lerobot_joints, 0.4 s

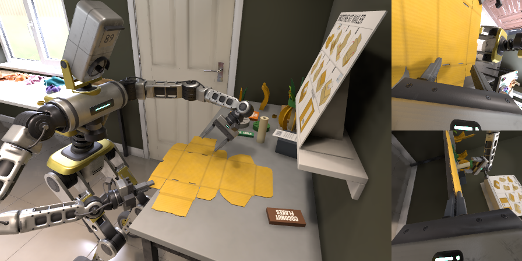R joints 8 55 -53 120 14 12 113, 359 -53 821, 49 87 0, 0 0 100, 2. L joints 91 30 -97 44 130 -112 118, 487 217 902, -55 -41 -73, -80 0 60, 70. Torso joints 321. Base. Camera 795 -565 1407, -39 79 -47, 89 45 2
{"right_j1.pos": 8.0, "right_j2.pos": 55.0, "right_j3.pos": -52.7, "right_j4.pos": 120.4, "right_j5.pos": 14.4, "right_j6.pos": 12.3, "right_j7.pos": 112.9, "right_grip.pos": 2, "left_j1.pos": 90.5, "left_j2.pos": 30.1, "left_j3.pos": -97.1, "left_j4.pos": 44.4, "left_j5.pos": 130.5, "left_j6.pos": -112.0, "left_j7.pos": 118.1, "left_grip.pos": 63, "t1.pos": 320.6, "forward.pos": 0.0, "left.pos": 0.0, "turn_left.pos": 0.0}

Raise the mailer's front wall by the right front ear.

{"right_j1.pos": 8.1, "right_j2.pos": 55.1, "right_j3.pos": -52.7, "right_j4.pos": 120.6, "right_j5.pos": 14.5, "right_j6.pos": 12.1, "right_j7.pos": 113.0, "right_grip.pos": 0, "left_j1.pos": 79.1, "left_j2.pos": 44.5, "left_j3.pos": -83.6, "left_j4.pos": 43.4, "left_j5.pos": 150.3, "left_j6.pos": -97.1, "left_j7.pos": 137.0, "left_grip.pos": 63, "t1.pos": 320.1, "forward.pos": -0.1, "left.pos": 0.1, "turn_left.pos": 0.0}
